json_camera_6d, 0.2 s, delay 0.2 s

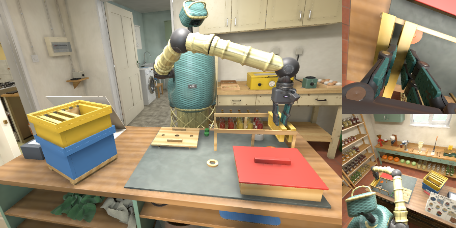R 494 27 854, 7 94 34, -98 0 21, 19. Base. Camera 497, -7 -94 -34
{"arm": {"position": [0.494, 0.027, 0.854], "rotation": [-0.202, 0.344, -0.917, -0.977, -0.003, 0.214], "gripper": 0.019}, "base": [0.000, 0.000, 0.000]}

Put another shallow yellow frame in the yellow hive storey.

{"arm": {"position": [0.493, 0.012, 0.848], "rotation": [-0.202, 0.344, -0.917, -0.977, -0.001, 0.215], "gripper": 0.010}, "base": [0.000, 0.000, 0.000]}
